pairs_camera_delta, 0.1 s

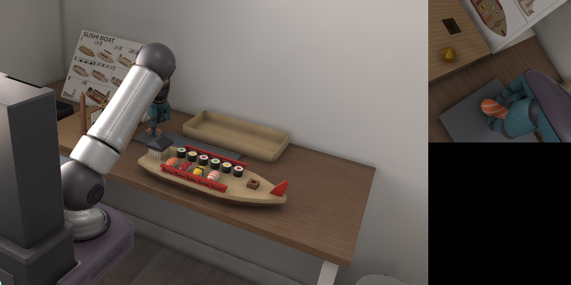R -221 -49 1559, -10 96 26, -2 -27 96, 11, tips 15 28 125, 15 64 126, 6 43 74, -10 40 66, -22 39 59. Base. Camera 721, 10 -88 -46

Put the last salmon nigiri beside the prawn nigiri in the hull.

position x=+2 y=-8 z=-4 grip=-11 thumb thumb_x=+1 thumb_y=+4 thumb_z=-2 index index_x=+1 index_y=-5 index_z=-2 middle middle_x=+0 middle_y=+0 middle_z=-3 ring ring_x=+0 ring_y=+0 ring_z=-3 little little_x=+1 little_y=+0 little_z=-2 | base forward=+0 left=+0 turn_left=+0.0
